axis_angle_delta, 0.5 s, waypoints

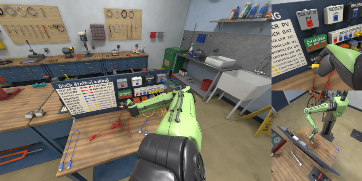R 460 -487 199, 68 10 -72, 20 -98 5, 1, tips 15 36 124, 19 58 125, 7 45 63, -10 43 56. Base. Head -60 36. Camera 94 -76 750, 41 -70 -58, -86 -50 0

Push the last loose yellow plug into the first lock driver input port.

position: 0.2 -1.3 1.2; rotation: -0.40 -0.29 -0.87 4.4; gripper: 0.0; thumb: 0.3 1.5 -0.5; index: 0.0 -1.4 -0.5; middle: 0.0 -0.1 0.0; ring: 0.0 0.0 0.0
base: 0.0 0.0 0.0
